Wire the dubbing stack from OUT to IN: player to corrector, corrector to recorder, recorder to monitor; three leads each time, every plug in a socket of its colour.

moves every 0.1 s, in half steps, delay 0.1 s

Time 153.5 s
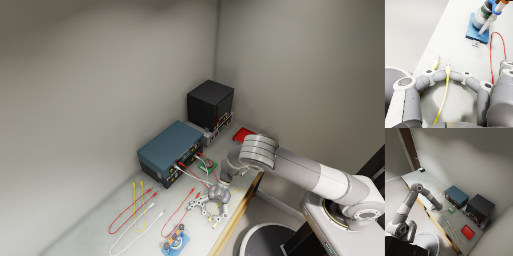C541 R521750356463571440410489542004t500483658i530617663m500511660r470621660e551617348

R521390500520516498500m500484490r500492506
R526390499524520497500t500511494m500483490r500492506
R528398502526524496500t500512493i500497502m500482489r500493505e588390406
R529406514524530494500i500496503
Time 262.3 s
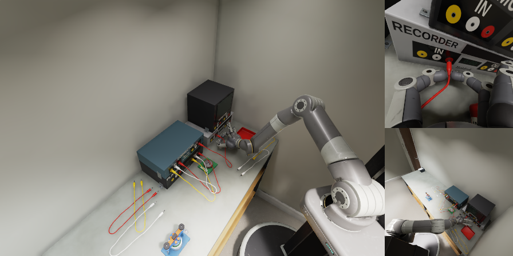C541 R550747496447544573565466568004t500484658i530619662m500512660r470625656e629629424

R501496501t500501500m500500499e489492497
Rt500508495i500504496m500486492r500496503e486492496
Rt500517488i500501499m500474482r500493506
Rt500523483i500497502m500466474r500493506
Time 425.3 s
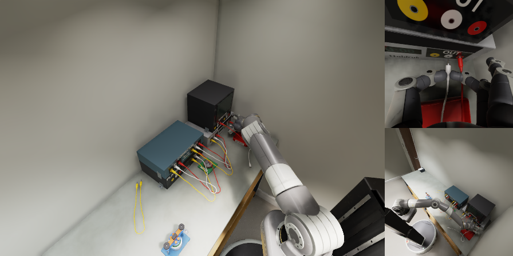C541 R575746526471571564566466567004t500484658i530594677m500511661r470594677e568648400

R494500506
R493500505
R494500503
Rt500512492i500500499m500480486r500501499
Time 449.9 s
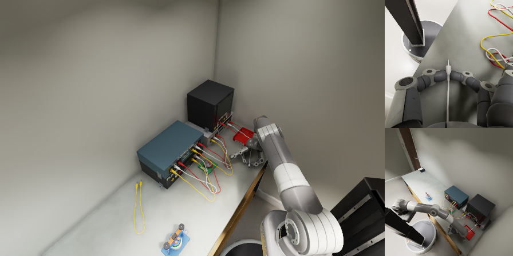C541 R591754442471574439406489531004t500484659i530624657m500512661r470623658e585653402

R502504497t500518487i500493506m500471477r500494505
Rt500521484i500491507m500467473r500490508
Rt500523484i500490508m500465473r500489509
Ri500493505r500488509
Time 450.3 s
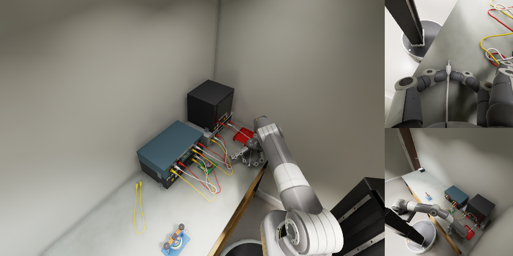C541 R590754442471574440406488531004t500484659i530612667m500512660r470620661e586653402

Rt500523483i500497502r500489508
Ri500498501m500466472r500489508
Ri500497502
R506506494i500496502
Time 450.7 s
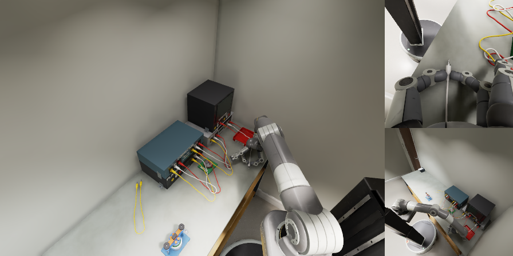C541 R590754442470574440406487531004t500484659i530609670m500511661r470616664e586652402

R506504494i500496503
R504490493
R503464495495502493500
R497440494497516496500i500502498
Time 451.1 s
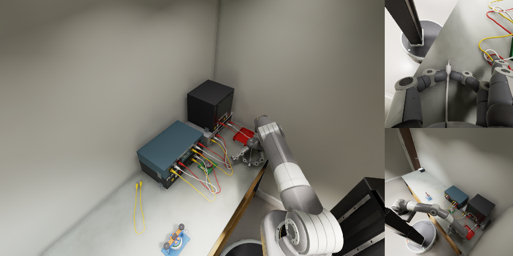C541 R591750441470574440406489532004t500484659i530605672m500511661r470606671e585649402

R488426493500534500500
R485428498501548503500t500521484i500503498m500468475r500503498e497420489
R483444511500554504500t500519486m500471478e501438487
R482454520501556507500t500517488i500504497m500474482e504450489
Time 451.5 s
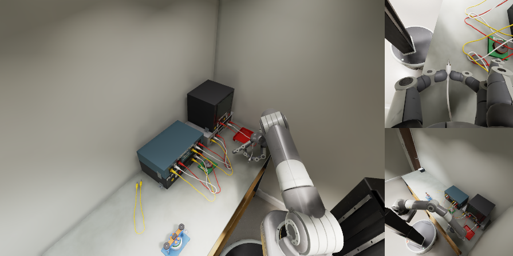C541 R587736442451574453422487561004t500484659i530604673m500511661r470603673e584632399

R484458525502556508500t500515490m500477485
R484458530503556506500t500513491m500481487r500503498
R483460532504556505500t500515489m500477484r500504498
R482462533506554506500t500517488i500506496m500474482
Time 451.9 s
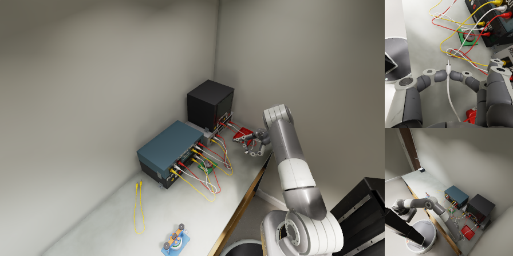C541 R583728448435572476450483585004t500484659i530601675m500511661r470603673e584624397

R478464536506554506500t500519486m500471478r500504497e465456481
R474468538507556504500t500521484m500468475e453460478
R470474543507556504500t500523483m500466472r500499500e445464476
R467480548508556502500i500506496r500496502
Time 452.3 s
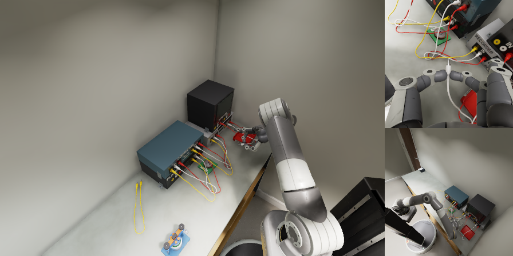C541 R577720458429569513495477597004t500484659i530602674m500511661r470607671e573612391

R464484553509556500500t500523482r500495503
R458492559509556500500r500494503
R453500563510556499500
R447506571509556496500
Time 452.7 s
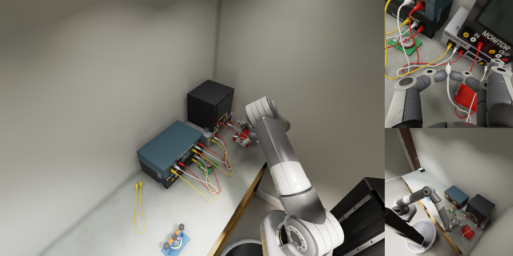C541 R569718472441567545536472589004t500484659i530602674m500511661r470600674e557609385

R439510578507554495500r500497501
R438516575507548495500
R440518567507538495500r500496501
R450516553505524496500
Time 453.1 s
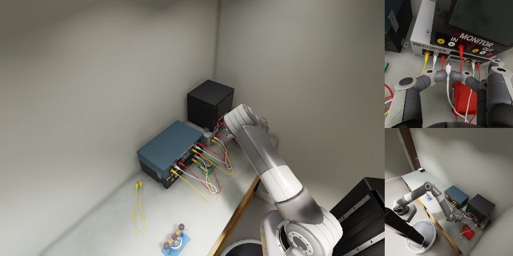C541 R559720487460566563562468572004t500484659i530602674m500511661r470597675e543612380

R460514535504512497500
R476512519
R487506507
Rt500521485i500504497m500469477r500498501
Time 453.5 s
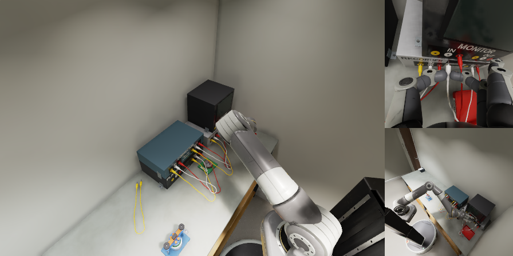C541 R552723494467566568567466566004t500484659i530602674m500511661r470594676e536618378

Rt500518487i500502499m500474481r500494503
Rt500514490i500501499m500478485r500493503
Rt500512492i500503498m500482489r500496502
Ri500504498r500501500
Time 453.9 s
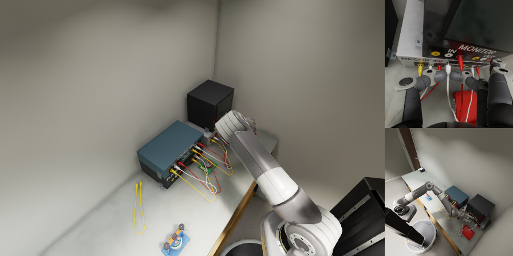C541 R552723494467566568567466566004t500484659i530603674m500511661r470588679e535618378

R496498503496502495500i500500499r500504499
R494496506491502491500i500501499r500504498
R493496508t500513491i500503498m500480487r500503498
R494498506t500512492m500482489
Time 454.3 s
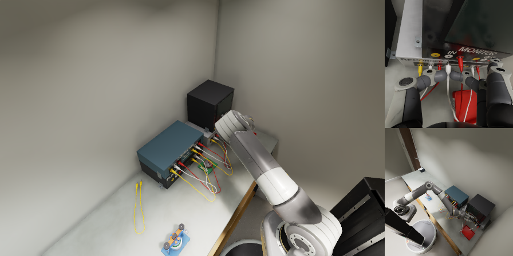C541 R551722495470569565566466567004t500484659i530601675m500511661r470592677e535617378

R493500505
R491500504r500501500
R493500505
R495500504
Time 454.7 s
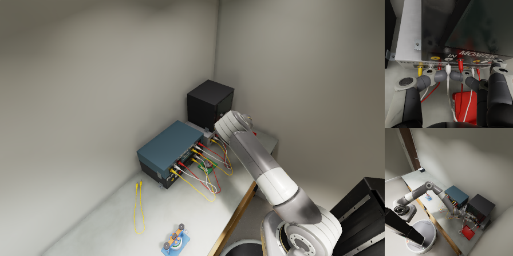C541 R550722496470570565566466567004t500484659i530605672m500511661r470594676e535618378

R496500503
hold
Rt500514491m500479486
Rt500516489m500476483
Rt500519486m500471478r500501500
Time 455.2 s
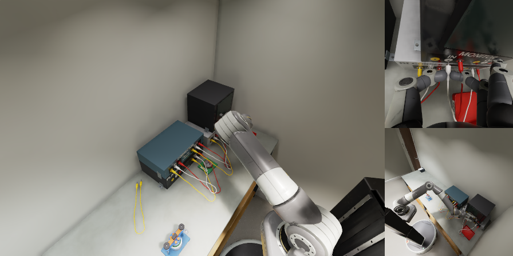C541 R549723496470570565566466567004t500484659i530605672m500511661r470594676e535618378

R499500502503500504500t500521484m500468475
R501500503508500507500t500523483m500466472
R502500505510500508500t500522484m500467474r500499500
R503498506509502509500
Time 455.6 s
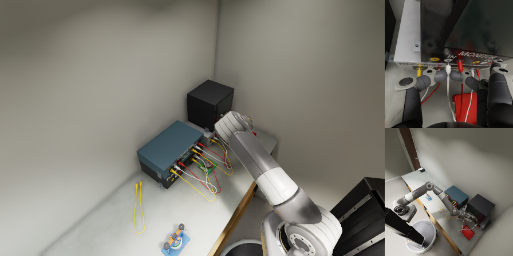C541 R549723497468566568567465565004t500484659i530605672m500511661r470595676e535619378

R501498507t500523483m500466472
R495498509m500466471
R491496509502500501500
R488496509
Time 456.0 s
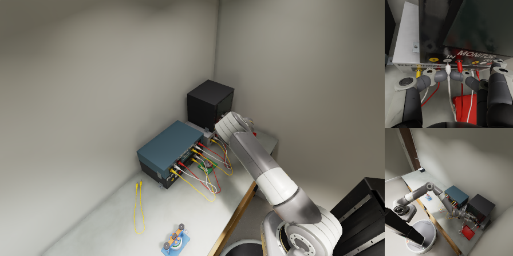C541 R549723497466563569568466565004t500485659i530605672m500512662r470594676e535620379

R485498510
R486498508
R484496509
R483496511
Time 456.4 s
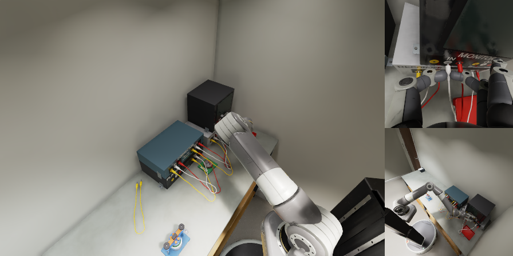C541 R549723498466563570568466564004t500485659i530605672m500512662r470594676e535620379

hold
R481498510
hold
hold
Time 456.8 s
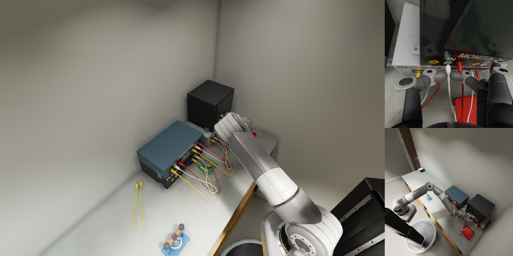C541 R548723498467564570568465564004t500485658i530605672m500512662r470594676e534620379

R491498504t500518488i500502499m500472479
R500500500500500500500t500506496i500501500m500489494
Rt500499500m500501500
R501500498t500498500m500502500
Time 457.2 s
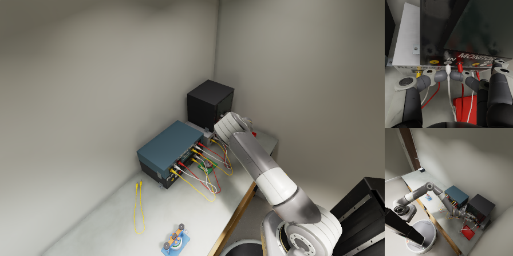C541 R548723498467564570568465564004t500484658i530606672m500512662r470594676e534620379

R505502496506494506500t500496500m500504500
R510504494514488512500t500495500m500504500
R512506495516486516500t500495500i500509494m500508499r500514493
R509504496515486518500i500515489m500505499r500520489
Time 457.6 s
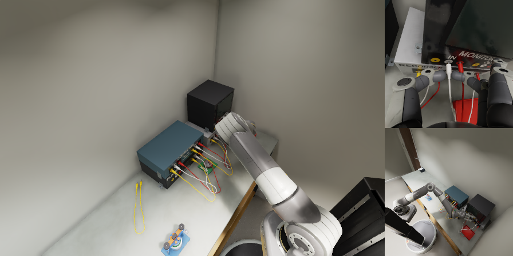C541 R549723497459557571567465566012t500481658i530605672m500516662r470595676e536622380

R508504498514488517500i500511492m500502499r500522486
R505504498513488514500i500506495r500516489
Ri500506495r500511491
R501500498503498504500i500507494r500507495
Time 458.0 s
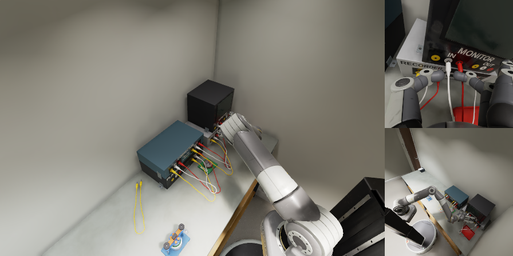C541 R551724496448545572565465568018t500478658i530617663m500519661r470620661e541627386

Ri500506495
Rt500501500i500503497
Rt500505500m500495500r500501499
Rm500494500
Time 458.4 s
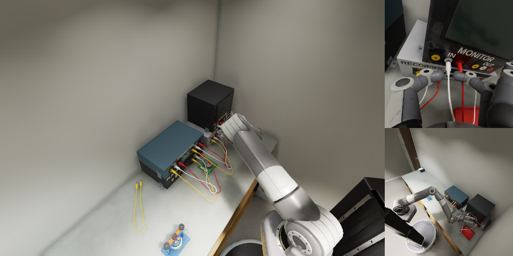C541 R551724496447544573565466568016t500479658i530622659m500518661r470624657e542628387

R498498499t500505500m500494500
Rt500504500m500494500
Rt500504500m500494500
Rt500504499m500494499
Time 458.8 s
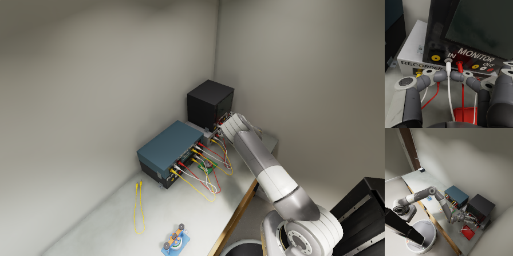C541 R550723496447544573565466568003t500485659i530621660m500511661r470624657e542628386

R500498500t500500499m500499499
R500498500t500502498i500502498m500494496r500498502
Rt500503498i500501499m500494496r500496504
Ri500500499m500493497r500493505
Rt500504498i500499501m500493496r500494505
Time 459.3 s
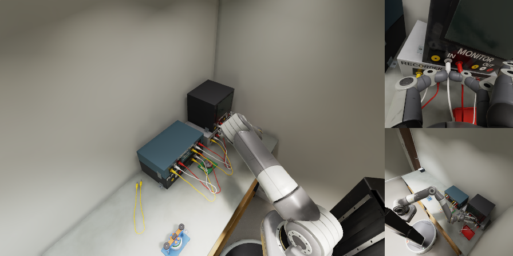C541 R550723496447544573565466568000t500486658i530620661m500509660r470623658e542627386

Ri500499501m500492496r500495504
R500500500t500505497i500499500m500491495r500493505
Ri500499501
R495498502t500506496i500498501m500490494r500494504
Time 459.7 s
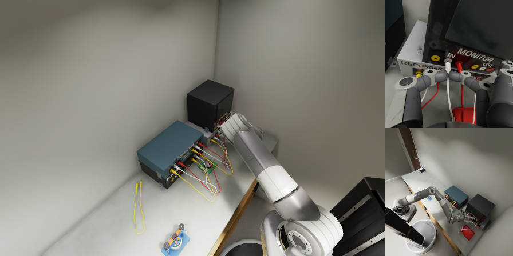C541 R551723496447544573565466568000t500486658i530616664m500509660r470614666e542627386

R490498501i500495503m500489494r500494504
R485498503t500507496i500497502m500488493r500494503
R481500505r500496502
R478500506t500508496m500487493r500499501
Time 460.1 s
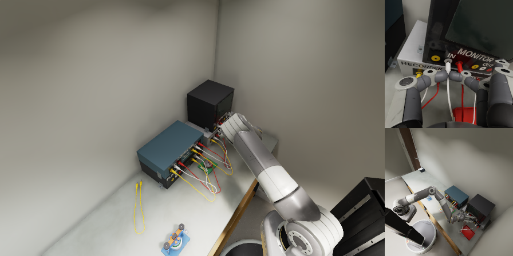C541 R550723496447544573565466568000t500486657i530609670m500509660r470606670e542627386

R480502507t500508496i500506496m500486492r500502499
R475502509m500485492
R471502511t500509495i500506496m500484491r500502499
R469502515m500483491
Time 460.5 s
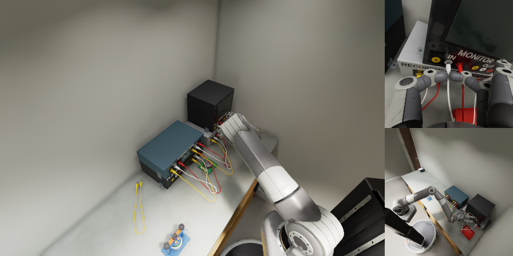C541 R549723496448545573565465568001t500486657i530613667m500510659r470607670e541627386

R466502516m500482491
Rt500510496m500481491
R466502516
Rt500511495i500499500m500480490r500499500
hold
R469502515i500497502m500478489r500499501
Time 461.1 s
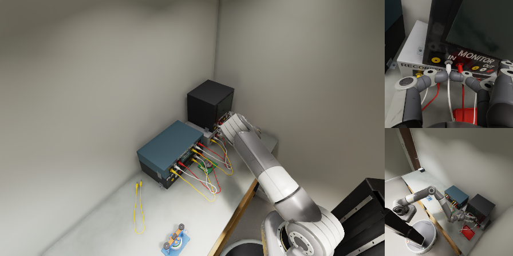C541 R549723497448545573565465567001t500487656i530615665m500511659r470609669e541627386

R475502509t500512494i500494504m500478488r500499501
R481502505
R486502504i500495503m500476487r500498501
R493500505t500513493i500496502m500476486r500498501
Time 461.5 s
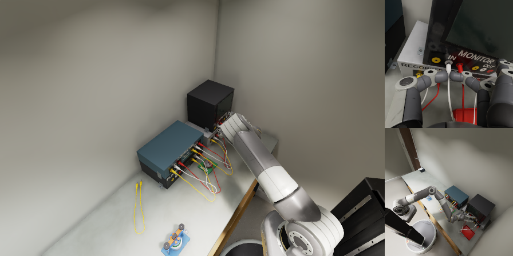C541 R549723496448544573565465568001t500487656i530609669m500511659r470607670e541627386

R493500508
Rt500514492i500497502m500475484r500498501
R483502509
R479502513t500515491i500498501m500474483r500498501
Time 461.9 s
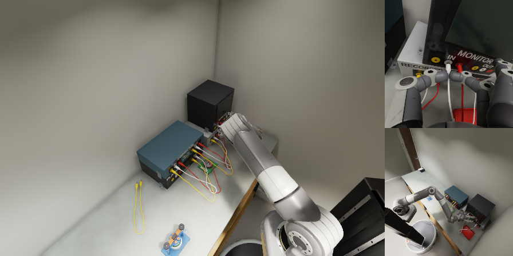C541 R550722497447544573565466568000t500487657i530605671m500510660r470605671e542627386

R475500516i500498501m500473482r500498501
R469500519
R466502520t500516491i500498501m500472481r500498501
R466504520
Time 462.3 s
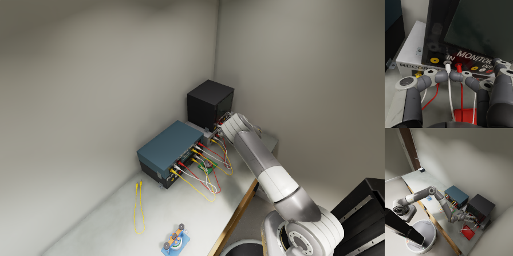C541 R549722498448544573565465568001t500487656i530603672m500511660r470603672e542627386

Rt500517490i500498501m500471480r500498501
Ri500498501m500470479r500498501
R468504521
Rt500518489i500498501m500469478r500498501
hold
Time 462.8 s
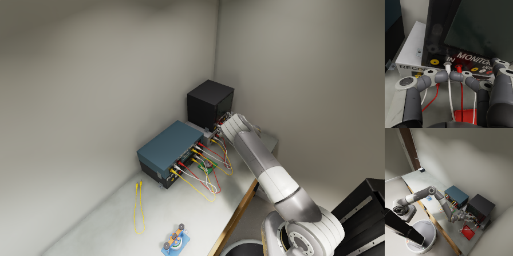C541 R549722498448545573565465568001t500487656i530600674m500511659r470600674e541627386

Ri500498501m500468477r500498501
R470504518t500514492m500474484
R483506511t500505498i500499500m500490496r500500501
R494506503t500499500i500501499m500500501r500501500
R498508504t500498500m500502500
Rt500496500m500503500r500500499
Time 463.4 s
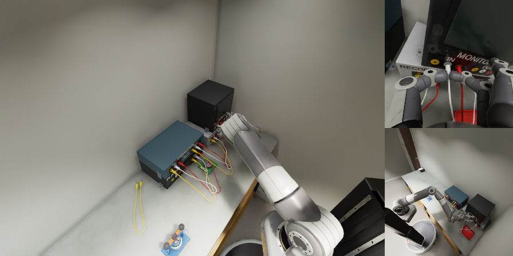C541 R549722498447544573565465568001t500486656i530599674m500511659r470600674e542627386

R495504502t500495500m500505501
R497500498498500499500t500490502i500511494m500511502r500512493
R497484480495502497500t500494501i500514492m500512502r500519489
R494468458491506495500t500496501i500515491m500508501r500519488
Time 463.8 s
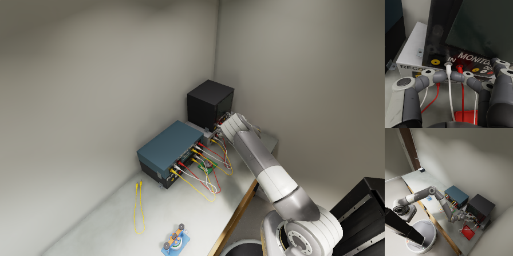C541 R548722497447545572565466568015t500480657i530605670m500518660r470606670e541625385

R475456429480512491500t500499501i500513491m500501500r500512491e453420433
R452458409469516485500i500511492r500507494
R439464404464516482500i500507494m500498500
R439470409462516481500
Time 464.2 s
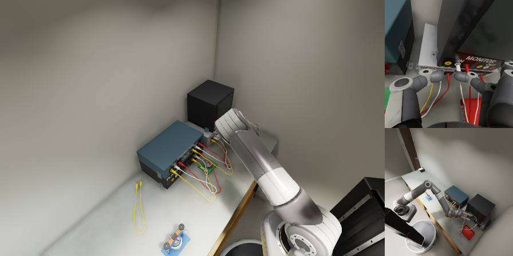C541 R541714481458560568568472567021t500478658i530622660m500521660r470623659e530605366

R448476421466516483500i500502498
R453478433473514487500r500501499e502434430
R454480438476512489500e510444441
R452480434478512490500
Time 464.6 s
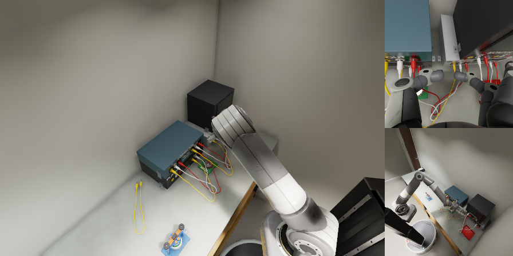C541 R531709464472578556574480565020t500477658i530624657m500521660r470624658e530591350

R446480429478514490500
R440478426479516493500r500502498
R437476420482518495500
R432476412484520496500e443514397
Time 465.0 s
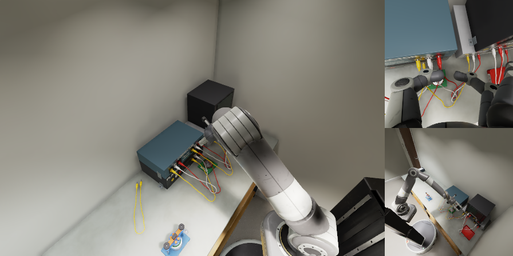C541 R519704448482587546580486559020t500477658i530624657m500521660r470623659e524587333

R426476406486522497500e445520392
R422476406489522499500e457518392
R422476406493524501500
R423476405495526502500
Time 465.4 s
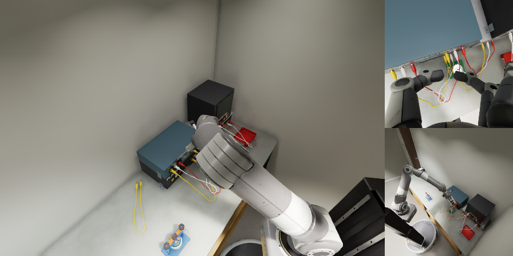C541 R503699428489591540588490546020t500477658i530624657m500521660r470623659e514591309

R420480405497524501500
R416486408499524502500
R412498410497524501500
R408510415497520501500
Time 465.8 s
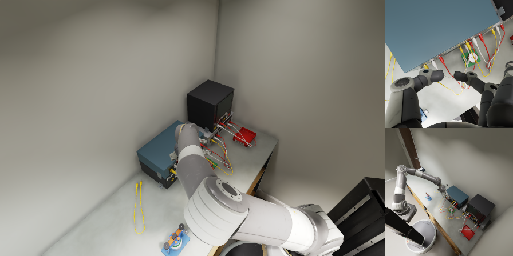C541 R486695407496591540596492528020t500477658i530624657m500521660r470623659e508601286

R407526421495518502500
R407538428495516502500
R408548435493512501500
R408558440493510501500
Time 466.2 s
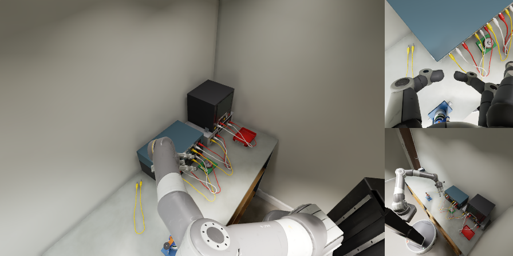C541 R468700392500592538598493516020t500477658i530624657m500521660r470623659e504612277

R410566448493508501500
R413572454490506501500
R415576460490504501500
R417582463490502501500
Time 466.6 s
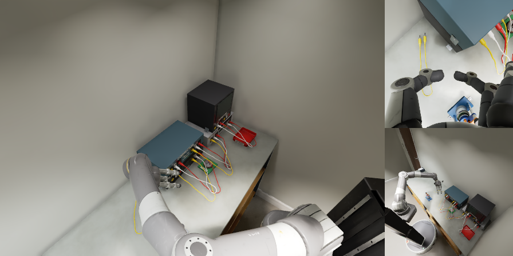C541 R448714380503594533599493510020t500477658i530624657m500521660r470623659e499626276

R418586466490500501500
R421584473490498501500e476570544
R432576478490498501500
R445564483492498502500
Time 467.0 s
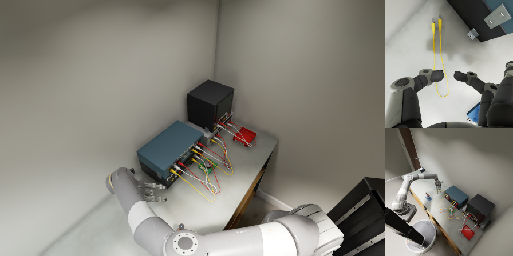C541 R431733372505596526599493509020t500477658i530624657m500521660r470623659e493641284

R458548488494498503500
R472532493
R485516498498500503500
hold
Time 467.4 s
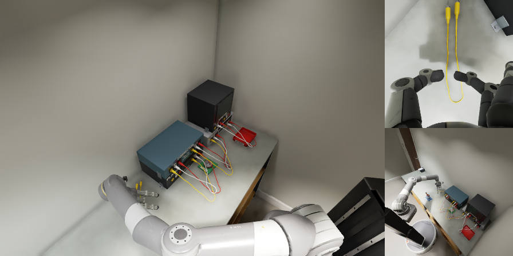C541 R421745369504598522599494509020t500477658i530624657m500521660r470623659e491651292

hold
R502522501499498502500
R503546499
R505552496
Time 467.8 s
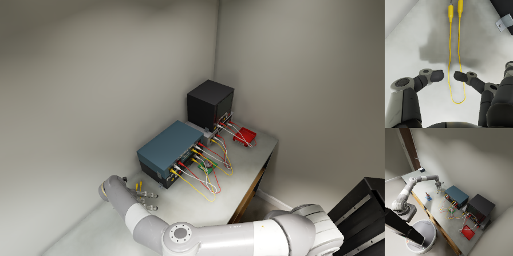C541 R421747369503598521599495510020t500477658i530624657m500521660r470623659e491651293

R504538493
R504520493
R501506498499498502500
hold
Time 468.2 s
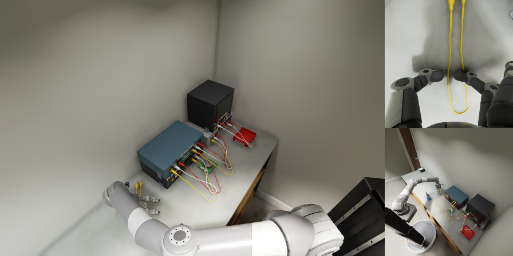C541 R421755367503598521599495510020t500477658i530624657m500521660r470623659e491655292

R500500500500500500500
hold
hold
hold
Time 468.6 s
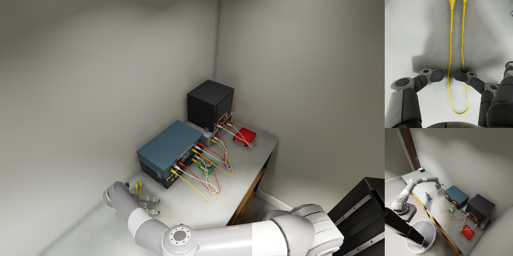C541 R421755367502598521599495511020t500477658i530624657m500521660r470623659e491655292

R502502501
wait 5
R500502500
Rt500499500
hold
hold
Rt500504500m500495500r500502498
hold
Rm500495500
